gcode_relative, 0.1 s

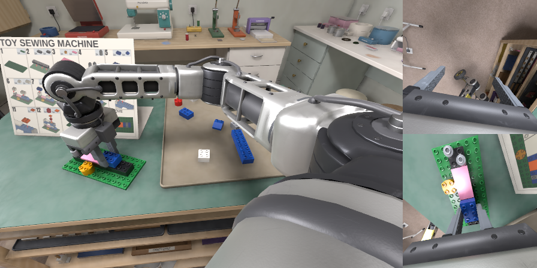R 481 -118 50, 0 0 -100, 42 -91 0, 30. L 301 471 123, 0 0 -100, 72 -69 0, 110. Base. Head -47 42. Camera 97 -61 403, 51 -54 -67, -73 -68 0

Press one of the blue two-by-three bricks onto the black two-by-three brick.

T1 G91 G1 X0.4 Y0.4 Z-2.0 A0.0 B0.0 C0.0 S0.7
